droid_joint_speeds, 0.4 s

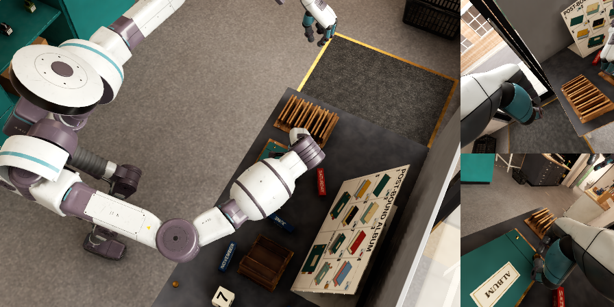R joints 123 13 -77 67 108 -73 -45, 831 147 907, -1 -1 -100, -11 99 -1, 3, tips 24 40 133, 27 72 135, 9 54 90. L joints -39 116 102 82 91 -79 5, 819 476 1123, -1 -1 -100, -97 26 0, 2, tips 21 -41 153, 24 -74 155, 9 -54 92. Torso joints 274. Base. Camera 845 -683 2372, -14 47 -87, 97 25 -1

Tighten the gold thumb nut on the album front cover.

[0.01, 0.07, -0.04, 0.14, -0.12, 0.16, 0.35, 1.00, 0.000, 0.000, 0.000, 0.000, 0.000, 0.000, 0.000, 0.000, -0.004, 0.00, 0.00, 0.00, 0.00, 0.00, 0.00, 0.00, 0.98, 0.000, 0.000, 0.000, 0.000, 0.000, 0.000, 0.000, 0.000, 0.000, 0.000, 0.000, 0.000, 0.000]
